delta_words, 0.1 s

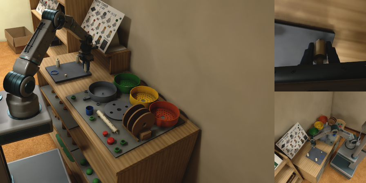R -272 886 1522, 0 100 1, 76 1 -64, 27. Camera 942, 6 57 82, 99 -11 0

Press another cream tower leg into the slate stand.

R down 5 close 12
